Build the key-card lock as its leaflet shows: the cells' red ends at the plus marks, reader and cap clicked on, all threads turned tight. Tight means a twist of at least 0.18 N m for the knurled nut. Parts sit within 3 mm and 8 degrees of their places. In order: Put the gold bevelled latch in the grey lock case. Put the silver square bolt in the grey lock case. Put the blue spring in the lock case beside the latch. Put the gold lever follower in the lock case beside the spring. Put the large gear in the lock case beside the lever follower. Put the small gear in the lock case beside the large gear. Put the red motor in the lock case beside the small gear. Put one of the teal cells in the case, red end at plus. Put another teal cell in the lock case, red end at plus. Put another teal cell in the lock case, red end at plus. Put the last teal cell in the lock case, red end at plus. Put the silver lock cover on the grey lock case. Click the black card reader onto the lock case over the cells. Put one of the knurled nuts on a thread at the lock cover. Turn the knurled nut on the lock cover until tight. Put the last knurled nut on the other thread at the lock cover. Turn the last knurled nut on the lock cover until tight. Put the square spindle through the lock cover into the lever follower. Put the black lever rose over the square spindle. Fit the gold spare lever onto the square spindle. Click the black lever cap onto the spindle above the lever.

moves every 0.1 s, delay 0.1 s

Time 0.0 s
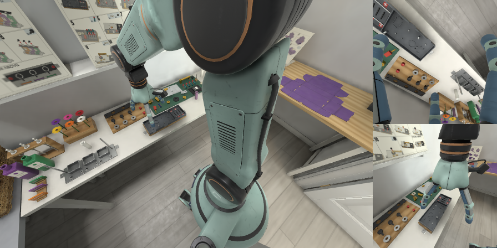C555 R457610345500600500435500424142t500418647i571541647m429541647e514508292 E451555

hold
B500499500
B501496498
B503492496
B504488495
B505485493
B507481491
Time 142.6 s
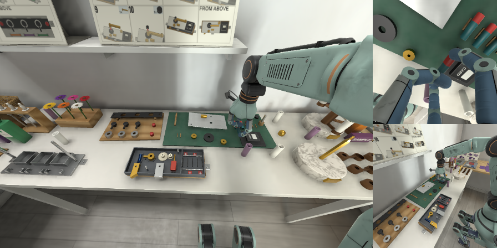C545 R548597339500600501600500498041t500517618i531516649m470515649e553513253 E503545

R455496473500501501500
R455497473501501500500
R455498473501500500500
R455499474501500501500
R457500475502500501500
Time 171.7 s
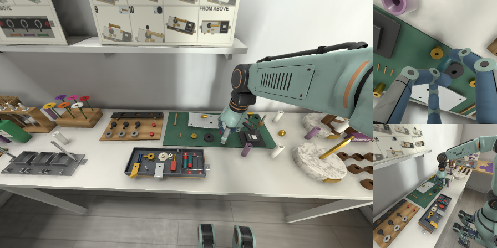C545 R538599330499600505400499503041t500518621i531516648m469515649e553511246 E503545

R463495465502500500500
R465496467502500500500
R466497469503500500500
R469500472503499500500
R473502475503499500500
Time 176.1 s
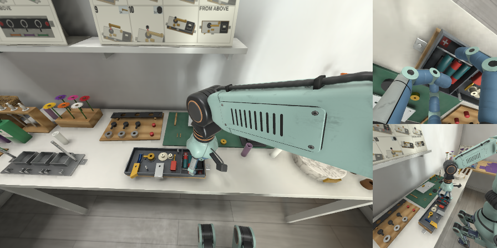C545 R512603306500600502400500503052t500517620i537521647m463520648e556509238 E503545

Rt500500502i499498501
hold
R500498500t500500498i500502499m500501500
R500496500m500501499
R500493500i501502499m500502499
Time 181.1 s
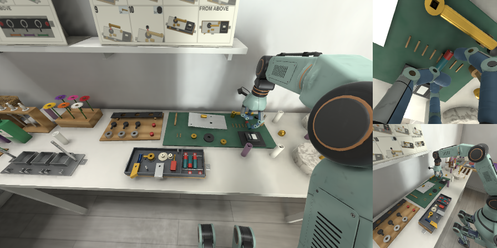C545 R573604361500600500600500497051t500517621i536521647m464521647e560527276 E503545

R501508500t500500499
R500510500t500500499
R500509500
R499508500
R500507500
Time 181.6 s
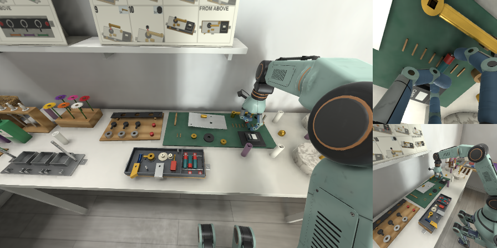C545 R573608361499600501600501497052t500518618i536521647m464521647e560527277 E503545

R500505500t500500501
hold
Rt500500502
hold
Rt500500502m499500500
Ri491495500
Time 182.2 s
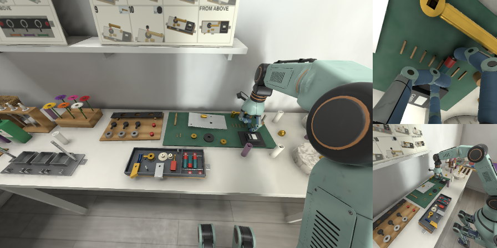C545 R573610361499600501600501497051t500518621i536521647m464521647e560527277 E503545

Ri490494500m510494500
Rt500500498i490494500m509495500
Ri492495499m509495500
Ri489495498m511495499
Rt500500499
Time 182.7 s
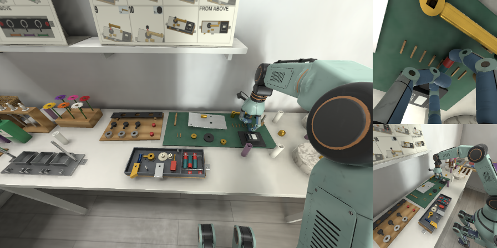C545 R573610361499600501600501497042t500518620i530516648m468517648e560527277 E503545

Rt500500499m511496498
Rm511497498
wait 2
R499499500
R499496500
R499493500
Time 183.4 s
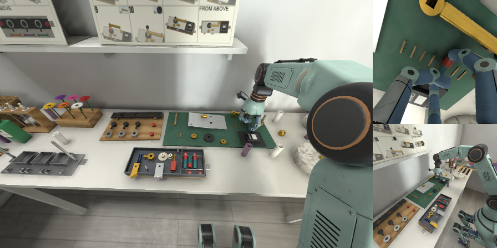C545 R573610361499600500600501497042t500518619i530515648m468516648e560527277 E503545

R499491500500499500500
R497490497500497500500
R494491494500494500500
R491491490500488500500
R488492487500482500500
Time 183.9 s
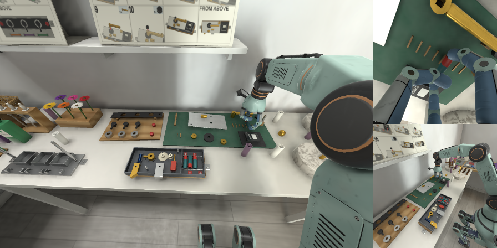C545 R571605359499600501600501504041t500517619i530514648m468516648e559525274 E503545

R484492484500476500500
R482492483500472500500
R480493481500468500500
R478494479500464500500
R477494477500460499500
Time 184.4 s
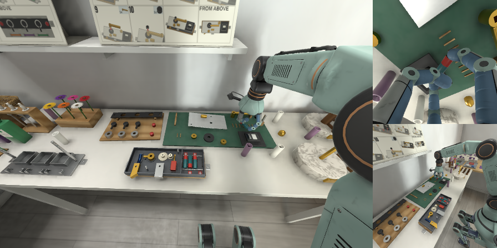C545 R562601350499600501585500553041t500518619i530514648m468516648e555518263 E503545

R476494477500458499500
R475495476499455500500
R474495475498454500500
R474496475498453500500
R473497474498452500500
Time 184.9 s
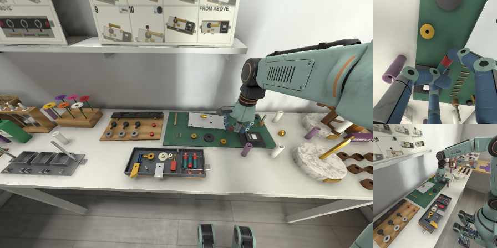C545 R548598336500600500519500598041t500518619i530514648m468516648e553513251 E503545

R473497474498453501500
R473497474498454501500
R474498475497454501500
R475499476497456502500
R476500478497460502500
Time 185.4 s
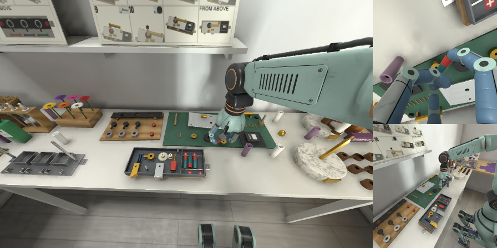C545 R534597322500600497436502577041t500517619i530514648m468516648e553510242 E503545

R477500479496463502500
R478501480496466502500
R480502482495469503500
R482502484495474503500
R484503487496480503500
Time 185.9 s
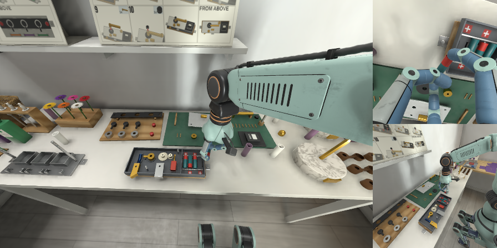C545 R522597311500600491402502522041t500518619i530514648m468516648e554509241 E503545

R488503489496486502500
R491502492497492501500
R495502496498496501500
hold
R500500500
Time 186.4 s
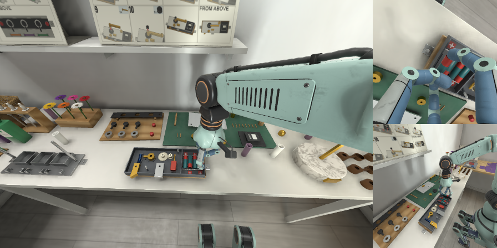C545 R517599306500599486400500503041t500518619i530514648m468516648e554510242 E503545

hold
hold
hold
R499502499500501500500
R499504499500502500500
R499505499
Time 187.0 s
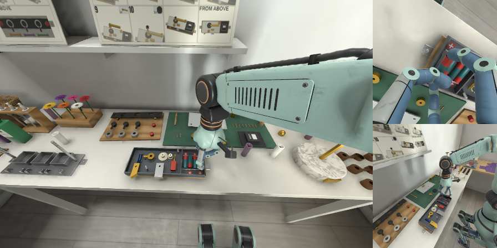C545 R517599306500599485400500504041t500517619i530514648m468516648e554510242 E503545

R499505500500501500500
R500504500
R500504500
R500504500
R500505500
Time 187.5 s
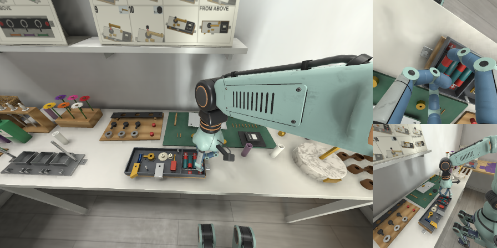C545 R517602306500599485400500505041t500518619i530514648m468516648e553510243 E503545

R500503501
R500502502t500500501
R500502502501500500500m507499499
R501503502502500499500t500500501i488499497
R500503500505500499500t500499501
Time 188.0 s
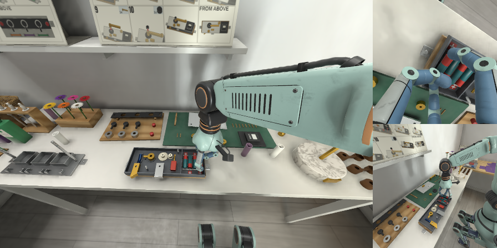C545 R517602307499599487400500505041t500518619i531513648m469515648e553510242 E503545

R500503498507500500500t500499502
R500503497506500500500
R500503498505500500500t500500501
hold
hold
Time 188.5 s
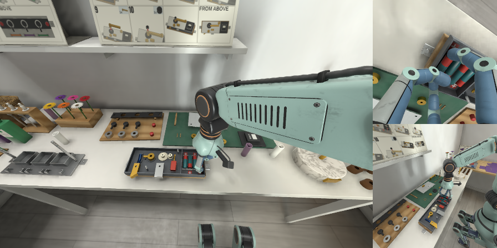C545 R517603307499600498400499505040t500517622i530513648m469515648e556509237 E503545

hold
Rt500500497i510506500m492505500
Rm490506500
Ri510506500m489506500
Ri504504499m495503499
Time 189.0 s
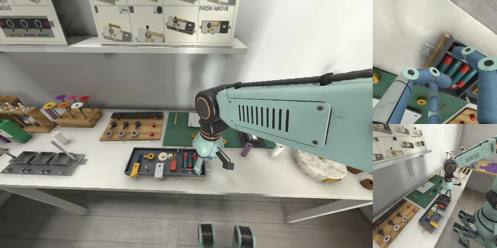C545 R517604306499600498400500505052t500517619i538518648m462519648e556509237 E503545

Ri499501499m500502499
R500500500i497500499m502501499
Rt500500501m504500500
Rm503499500
Rt500500502i499501500m501500500
Rt500500502
Rt500500502i500501500
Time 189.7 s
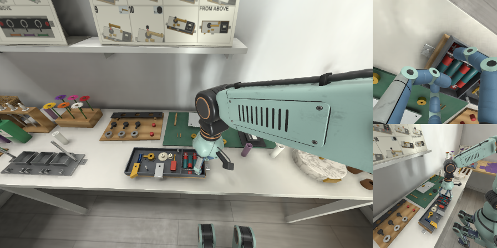C545 R517604306500600498400500505050t500517620i536520647m465520647e556509237 E503545

hold
Rt500500498
R500497500
R500494500
R500492500t500500498
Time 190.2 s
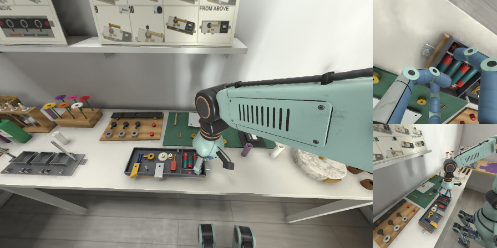C545 R517602306500600498400500505050t500517619i536520647m464520647e556509237 E503545

R500492500t500500499
R500495500500500499500
hold
hold
R501499509t500489514i495497500m505497500
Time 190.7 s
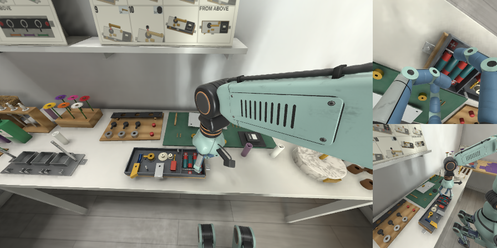C545 R517600306500600498400500505050t500517618i536520647m464520647e556509236 E503545

R502497519501500500500t500462528i489494500m511494500
R503496528502501501500i489494500m511494500
R504496533503500501500i489494500m511494500
R506497540503500500500t500484504i501501502m499501502
R506498544504500500500t500486500i521512501m479512501
